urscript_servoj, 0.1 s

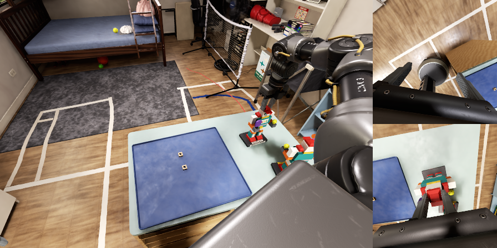R joints 103 70 -126 58 -72 16 -86, 431 -717 243, 0 0 -100, -26 -96 0, 31. L joints 117 48 -125 133 -67 3 -162, 399 320 299, 0 -1 -100, 48 -88 1, 110. Torso joints 801. Base. Camera 118 -45 778, 58 -39 -72, -56 -83 0
servoj([1.8020, 1.2155, -2.1909, 1.0069, -1.2648, 0.2807, -1.4940]) # right
rq_move(183) # right
servoj([2.0375, 0.8417, -2.1888, 2.3134, -1.1706, 0.0575, -2.8294]) # left
rq_move(0) # left
set_torso([0.801])
set_base([0.000, 0.000, 0.0000])

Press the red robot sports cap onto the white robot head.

servoj([1.8001, 1.2158, -2.1904, 1.0076, -1.2638, 0.2808, -1.4934]) # right
rq_move(147) # right
